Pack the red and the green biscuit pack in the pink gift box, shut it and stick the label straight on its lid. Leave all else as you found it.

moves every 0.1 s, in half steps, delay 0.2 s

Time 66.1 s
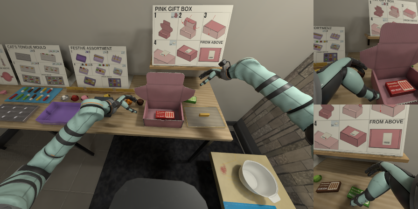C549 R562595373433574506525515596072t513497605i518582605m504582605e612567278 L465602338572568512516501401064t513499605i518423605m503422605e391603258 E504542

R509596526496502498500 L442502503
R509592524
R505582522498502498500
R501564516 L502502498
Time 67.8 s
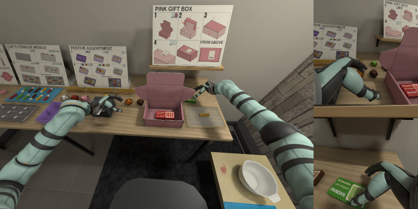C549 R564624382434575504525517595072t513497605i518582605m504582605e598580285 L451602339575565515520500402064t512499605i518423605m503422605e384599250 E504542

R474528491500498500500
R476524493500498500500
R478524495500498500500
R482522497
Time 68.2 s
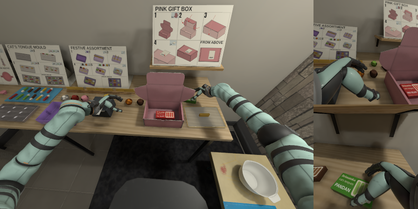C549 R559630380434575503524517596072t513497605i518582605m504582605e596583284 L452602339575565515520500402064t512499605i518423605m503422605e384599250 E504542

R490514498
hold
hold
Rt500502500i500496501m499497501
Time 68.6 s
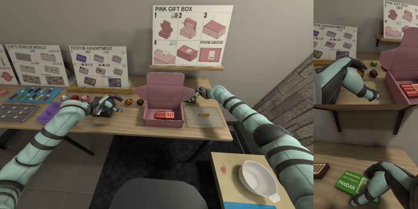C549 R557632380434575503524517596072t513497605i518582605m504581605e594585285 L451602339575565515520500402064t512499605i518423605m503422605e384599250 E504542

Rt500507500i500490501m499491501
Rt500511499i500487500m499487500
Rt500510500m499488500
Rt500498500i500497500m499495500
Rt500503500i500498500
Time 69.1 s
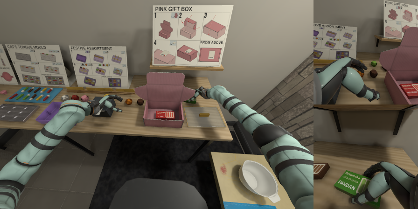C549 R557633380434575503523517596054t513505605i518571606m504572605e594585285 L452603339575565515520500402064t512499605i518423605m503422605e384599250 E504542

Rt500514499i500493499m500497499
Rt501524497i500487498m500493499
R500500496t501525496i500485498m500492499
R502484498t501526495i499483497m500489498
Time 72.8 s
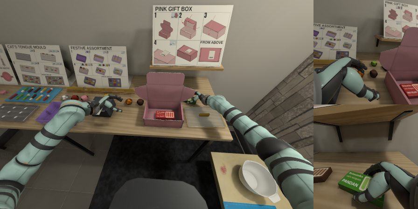C549 R555633378429567520528500596051t513508605i518571606m504571605e598593276 L451603339575565515520500402064t512499605i518423605m503422605e384599250 E504542

hold
R502486498t502525495i500483497m500489498
R504470498
R506458496
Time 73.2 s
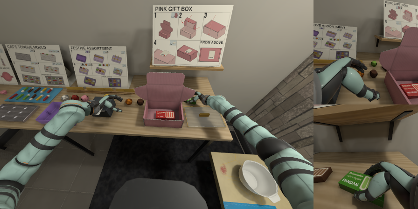C549 R556631378429567520528500596046t513511605i517569605m504569605e599592276 L451603339575565515520500402064t512499605i518423605m503422605e384599250 E504542

R508454494
R512450493
R516448493
R512464493t501526494i499486498m500486498
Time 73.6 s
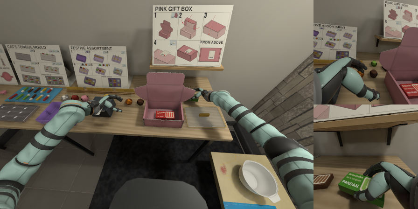C549 R557622378429567521528500596043t513512605i518565605m503570605e603588275 L451602339575565515520500402064t512499605i518423605m503422605e384599250 E504542

hold
hold
hold
hold
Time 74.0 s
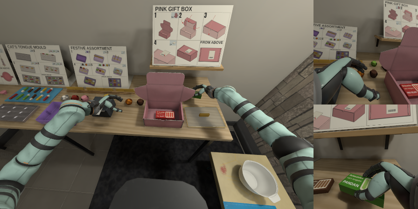C549 R559618377429567520528500596043t513512605i517565606m503569606e606586275 L451603339575565515520500402064t512499605i518423605m503422605e384599250 E504542

hold
hold
R500500496
Rt500526494i500486497m501486497
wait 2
R523478487500502498500
R547454472
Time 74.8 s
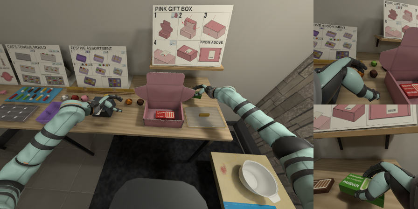C549 R559618377429567520528500596043t513512605i518565606m503569606e606586275 L451602339575565515520500402064t512499605i518423605m503422605e384599250 E504542

R557458447500502498500
R560472423
R545480408498500498500
R525484399
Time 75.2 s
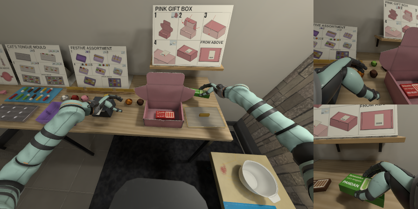C549 R571609367430568522530500595043t513512605i518565606m503569606e618580264 L451602339575565515519500402064t512499605i518423605m503422605e384599250 E504542

R497486396498498498500
R471486399
R446488411498496498500
R424492426498494498500
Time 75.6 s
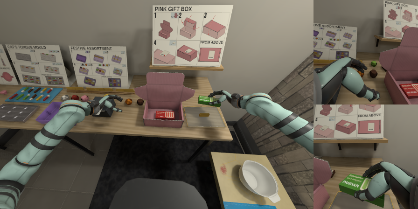C549 R571605343432570521530500595043t513512605i518565606m503569606e628574247 L451602339575565515519500402064t512499605i518423605m503422605e384599251 E504542

R407494446498492500500
R398496465498492502500t499526494m501486496
R393500483500490502500
R392500497500490500500
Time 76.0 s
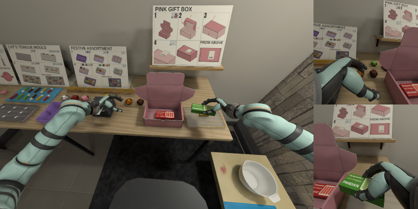C549 R554604333432571518526501597043t512512605i518565606m503569606e627579246 L451603339575565515520500402064t512499605i518423605m503422605e384599251 E504542

R394502509500490500500
R395506519500488502500
R397510529500486502500t502525494
R402510535502486502500
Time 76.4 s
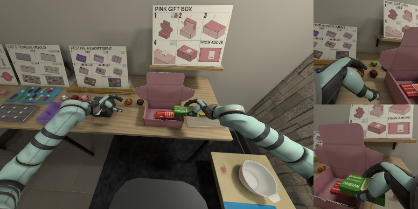C549 R528605334430570511517501599043t511512605i518565606m503570606e615591259 L452603339575565515520500402064t512499605i518423605m503422605e384599251 E504542

R408514539502488502500
R418520542502488500500
R440532533502492500500t503526494
R463544522
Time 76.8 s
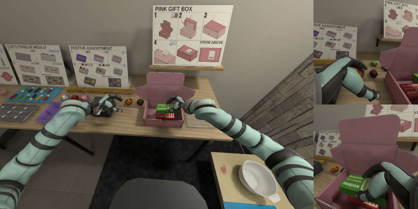C549 R509608341429570505508500600043t511511604i518565605m503569606e598596273 L452603339575565515520500402064t512499605i518423605m503422605e384599250 E504542

R485550511
R500552502
R504548498
R504540498t502520497i499489498m500490498
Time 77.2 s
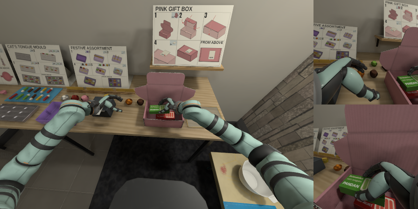C549 R504618344429570505506500600043t512511605i518565605m503569606e592600273 L452603339575565515520500402064t512499605i518423605m503422605e384599250 E504542

R502524498t501507499i500496499m500496499
Rt500499500i500501500m500501500
Rt499499500i500502500m500501500
Rt499499500i500502500m500502500
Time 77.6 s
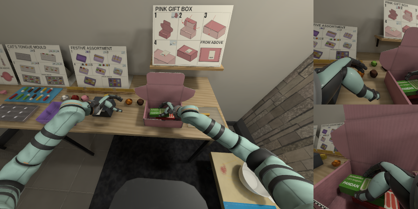C549 R504623344429570505507500600046t512510605i518565605m503571606e591603271 L452603339575565515520500402064t512499605i518423605m503422605e384599250 E504542

Rt500498500i500503500m500502500
Rt500494500i500507500m500505500
Rt501491500i500510500m500508500
Rt501493500m500505500
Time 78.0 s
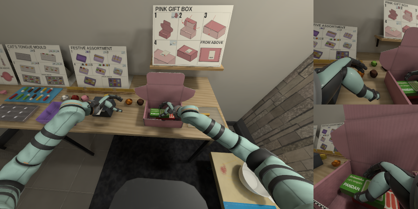C549 R504623344428570505507500600051t512507605i518569605m503574606e591603271 L452603339575565515520500402064t512499605i518423605m503422605e384599250 E504542

Rt501497500m500501500
hold
hold
R502476498e509482514 L514502491t500495500i500505500m500506500
R502450498t500502500i500497500m500498500 L529504483t500490500i500510500m500511500
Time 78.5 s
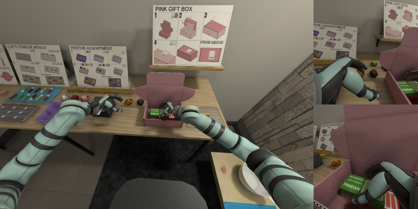C549 R504623344429570505507500600064t512501605i518577605m503578606e591603271 L452603339575565515520500402064t512499605i518423605m503422605e384599250 E504542

R502438496t500507500i500492500m500492500 L539506480502506502500t500489500i500511500m500512500
R504432492t500511500i500488500m500488500 L541506478502510504500t500490500i500511500m500512500
R509428476502498500500t500511500i500488500m500488500 L545506478502512504500t500490500i500510500m500505500
R516424461506498500500t500510500i500489500m500488500 L547504480502512504500t500492500i500506500m500505500
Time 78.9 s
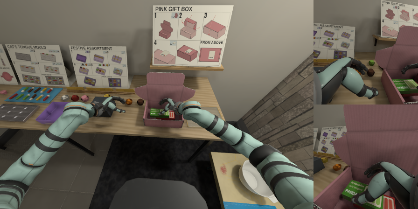C549 R504612343429570505507500600055t513505605i518572605m503573606e594597275 L458604336575565513517501401044t513490605i518433606m503433605e387602251 E504542

R522418457510500500500t500510500i500495500m500494500 L547504480502512504500t500497500i500504500m500504500
R528412463516500497500t500499500i500499500m500498499 L549502480502512502500m500501500
R533410472518500495500t500506499i500494499m500496499 L549502482502512502500t500495499i500505499m500502499
R533408482516500495500t500502500i500498500m500498500 L549504484500510504500t500498500i500501500m500501500
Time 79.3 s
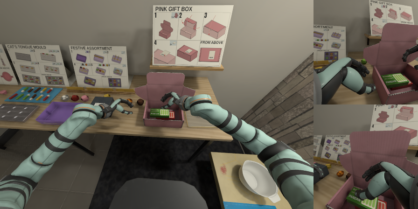C549 R509594336429570509507494600031t513517605i518560605m503561606e601591275 L468604332574567508508502400029t513482605i518441606m503440605e391604255 E504542

R536410498514498497500t500505499i500497499m500498499 L549506484498508504500i500499500
R539410510512498497500t501512497i500493498m500496498 L547506486498508504500
R541416526510500496500t500501500i500501500m500501500 L545510488500508502500
R540426544508502496500m500501501 L541516488500508502500
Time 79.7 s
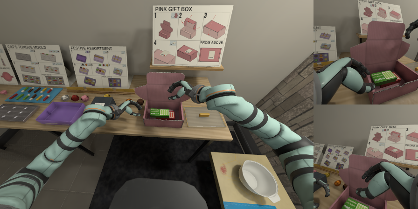C549 R516574335431570518506482598025t513520604i518557605m503558605e608579277 L480605329572569502501502400026t513480605i518442605m503441605e396606261 E504542

R535448562508502496500 L531522488498506502500
R528474573506500496500 L526526491498504502500
R513504565504500496500 L522526493498504502500
R500524550 L516522495498504502500
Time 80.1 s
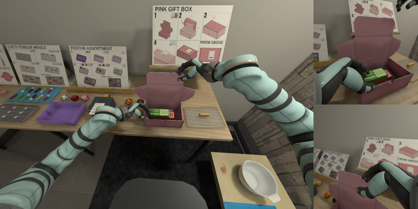C549 R524560347433571522506476597025t513521604i518558605m503558605e608570281 L488609327571570498496501400026t513480605i518441605m503441605e401609263 E504542

R497522526 L508514496
hold
hold
L500500498
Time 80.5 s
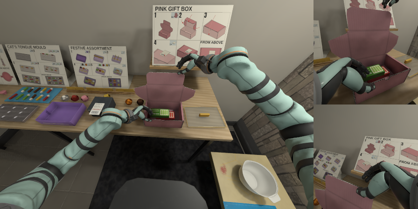C549 R525563356434572523506474597025t513521604i518558605m503558605e605572283 L491613327570571495493500400026t513480605i518441605m503441605e403610263 E504542

R498506500 L502504498
R488518505 L512516497
R480530505500502500500 L522528497500502500500
R478532503 L524530495
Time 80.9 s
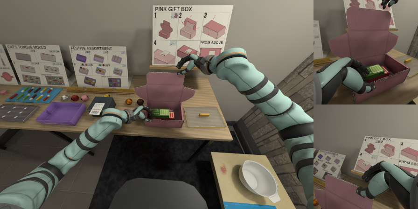C549 R523564357434572523506474596025t513521604i518558605m503558605e604573283 L492614327570571495493500400026t513480605i518441605m503441605e404611263 E504542

R478528501 L522526495
R480526501 L520522495
R484524499 L518520495
R492514498 L510512496
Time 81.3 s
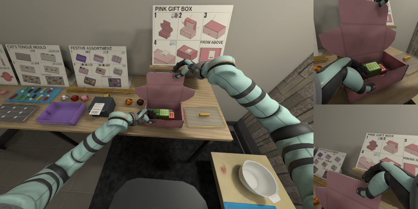C549 R519570358434572524507474596025t513521604i518558605m503558605e601577284 L497619326570571495492500400026t513480605i518441605m503441605e408614262 E504542

hold
L500502498
Rt500503500i500498500m500497500 Lt500496500i500503500m500503500
Rt500505500i500496500m500495500 Lt500494500i500505500m500505500
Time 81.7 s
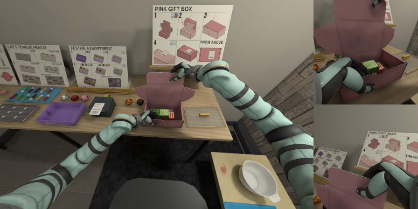C549 R518572358434572524507474596025t513521604i518558605m503558605e600579284 L499621326570571495493500400026t513480605i518441605m503441605e410614261 E504542

Rt500505500m500495500 Li500505500m500505500
Rt500504500i500496500m500495500 Lt500495500i500505500m500506500
Rt500504500i500496500m500495500 Lt500495500i500505500m500506500
Rt500504500i500496500m500495500 Lt500495500i500506500m500506500
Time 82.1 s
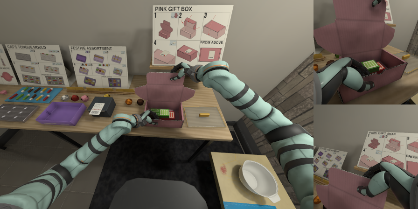C549 R518572358434572524507474596016t513525604i518554605m503553605e600579284 L499621326570571495493500400015t513474605i518447605m503447606e410614261 E504542

Rt500504500i500496500m500495500 Lt500495500i500506500m500506500
Rt500504500i500496500m500495500 Lt500494500i500506500m500506500
Rt500504500i500496500m500494500 Lt500494500i500506500m500506500
Rt500504500i500495500m500495500 Lt500496499m500501499
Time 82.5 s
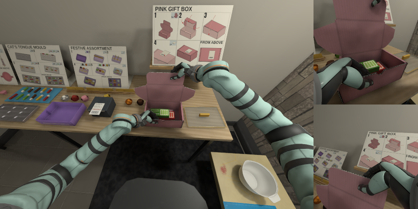C549 R518572358434572524507474596004t513530605i518549605m503546606e600579284 L498621326570571495493500400001t513468605i518454606m503454606e410614261 E504542

Rt500505500i500495500 Lt501487495i499509496m501505497
Rt499500500i500495500m500499499 Lt503476487i498516491m501508494
Rt500507497i500496498m501496498 Lt504468481i498520487m501512493
Rt502520491i499489494m501492496 Lt504470482i498520488m501511494
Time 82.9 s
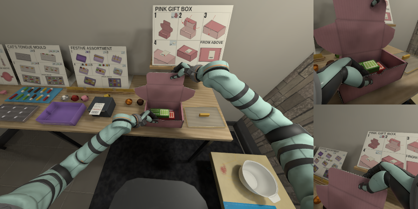C549 R518572358434572524507474596000t513531605i518545606m503543606e600578284 L498621326570571495493500400000t513466604i519456605m504456605e410614261 E504542

Rt504531484i498482490m501489494 Lm501511494
Rt504531482i498481489m501489493 Lt504470483
R500500496504500500500 Li498520489
R498502490516500497500t504530483m501488493
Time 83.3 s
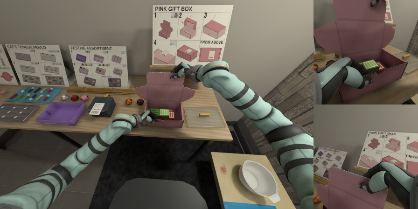C549 R518572358434572524507474596000t513534604i518545605m503542605e600579284 L499621326570571495493500400000t513465604i518456605m507456605e410614261 E504542

R497504484528500497500i498480489
R497506482532500496500
R497508482534500496500
R497512482536500496500 Lt505470483m497512494
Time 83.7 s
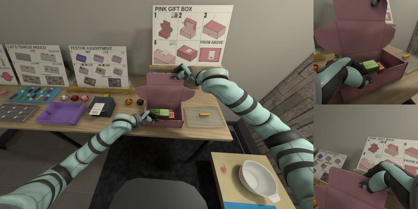C549 R518573356435568536506458591000t514535604i518545605m503542605e600585280 L498621326570571495493500400000t513466604i518456605m507456605e410614261 E504542

R495516484536500496500
R495520486534500496500t501528484m501489494e490546466
R495526486534500494500
R495532488534500494500i498477488
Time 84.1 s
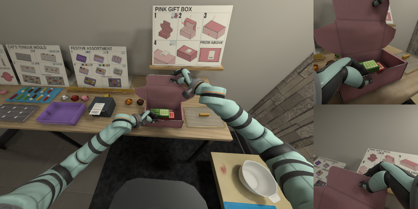C549 R517574353436556552506436576000t515536603i518547605m503542605e599595273 L498621326570571495493500400000t513465604i518456605m504456605e410614262 E504542

R496536490534502496500t502527484i498477488
R498542492534502496500
R498546492534500494500
R498548494534500494500t500522487
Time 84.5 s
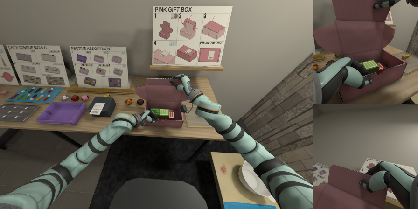C549 R517577351437542566504417556000t517541602i517549606m502546607e594607263 L499621327570571495493500400000t513465604i518456605m504456605e410614263 E504542

R496550496532502496500t500517491i499481492m502487494
R498550498532502496500t501507497i500494498m501494498
R498550502532500496500t502502499i498502500m501498499
R498550506532500496500t502503498i496504500m501499499
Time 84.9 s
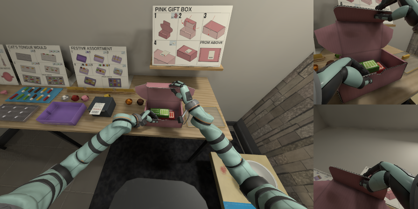C549 R517586349438522576502404529000t515536603i520547606m501550608e580620251 L498621327570571495493500400000t513465604i518456605m504456605e410614262 E504542

R498546506528500497500t502504498i498501500m501496498 Lt504476489i498515493m500509496
R498520498506500498500t502503498i499501500m501494498 Lt501492497i499505498m500503499
R496490490484500501500t502500499i499503500m501495497 Lt500501500i500499500m501500500
R495474484474500503500t500490500i500509499m501504497 Lm501498500
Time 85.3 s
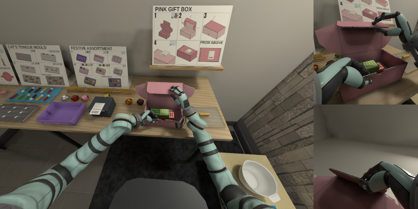C549 R517590349439513578501402517005t515536603i517551606m501556609e567624246 L499621326570571495493500400000t513467604i518456605m503456606e410614262 E504542

R497470484470500505500t499480501i501513499m502507496 Lt500501500i500498500m500498500
R497470484466500506500t497481501i501508499m502508496 Lt500501500i500498500m500497500
R499472486468500504500t498490501i501502500m502505496e596448543 Lt500505500i500494500m500494500
R500484490480500501500t498497501m501501499 Lt500512499i500489500m500489499
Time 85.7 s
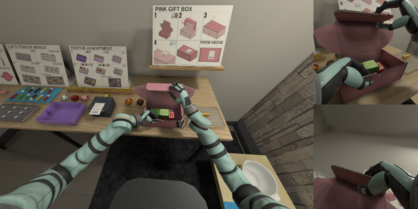C549 R517585346438527574503407537028t515521604i517562605m503561605e583619249 L499621326570571495493500400003t513469605i518454605m504453606e410614262 E504542

R502496496492500500500m500499501 Lt500511500i500489500m500490500
Rm500498502 Lt500507500m500493500
hold
R502500494 L498500498
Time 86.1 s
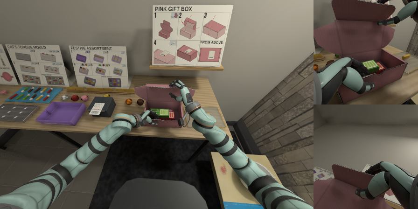C549 R517583345438534571503411546031t513518605i518561605m503562605e591614253 L499621326570571495493500400025t512480604i518442605m504442605e410614262 E504542

R515492477 L486488501
R532484460 L474474503t500502500i499498500m500498500
R544476456496500502500 L470468503
R552470463488502505500 L468466508
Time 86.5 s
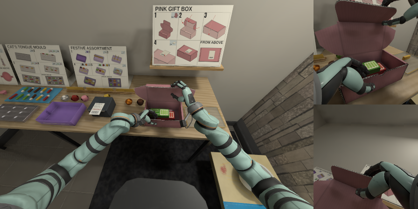C549 R522580340438534571503411546031t513518605i518561605m503561605e595613250 L495617327570571495493500400027t513481604i518441605m504441605e407613262 E504542

R563470483480502507500 L467460516500498500500i500499500
R570474499472504509500 L467456524
R567482509468506510500 L467454528500498502500
R559490513468506508500e563416509 L465452528500496502500e481468529
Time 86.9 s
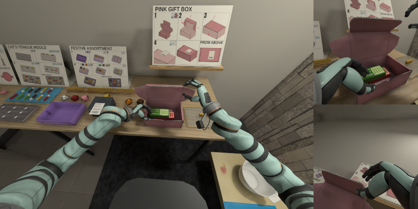C549 R535574338438542566508419558031t513518605i518561605m503561605e611602248 L488609330570571495494500400029t512482604i517439605m504440605e401607266 E504542

R551498516468506508500e553418511 L465450528500496500500
R543504516466506508500e539428512 L463452530502494500500
R537508518466506508500e529434515 L464454532502494502500
R533512520466506508500 L464456532500492502500
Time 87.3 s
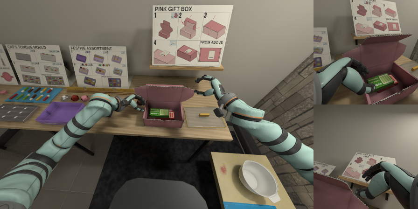C549 R546574341438554557515437576031t513518605i518561605m503561605e622585250 L480598336570572498497500400030t512482604i518439605m504440605e396600271 E504542

R529514521466506508500 L464456536500490500500
R523516519468508508500 L464458538500490500500
R519518519468508508500 L466464540500488500500
R515518521466506508500 L468470544500488500500
